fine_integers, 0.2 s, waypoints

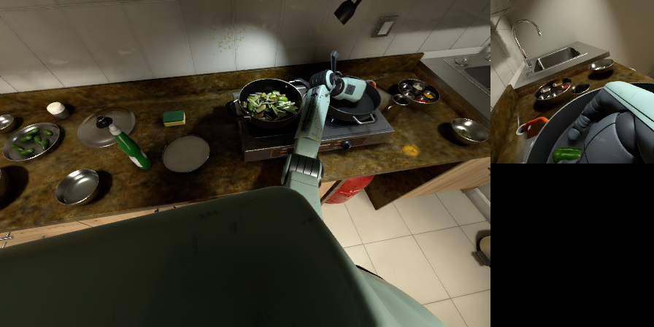R 657 663 997, 46 67 -59, 82 -57 0, 17, tips 19 31 149, 20 82 151, 8 53 87, -14 48 78. Base. Head 76 58. Camera 47 67 1526, 13 51 -85, 97 -24 0
65710,66325,99683,-21886,-11513,-11137,1741,1898,3080,14894,2021,8212,15068,790,5250,8662,-1352,4814,7837,0,0,0,13280,10115

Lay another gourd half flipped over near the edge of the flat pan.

65710,66325,100283,-21887,-11514,-11137,1741,1894,3049,14898,2023,8084,15065,788,5288,8888,-1353,4844,7927,50,0,9,13276,10108
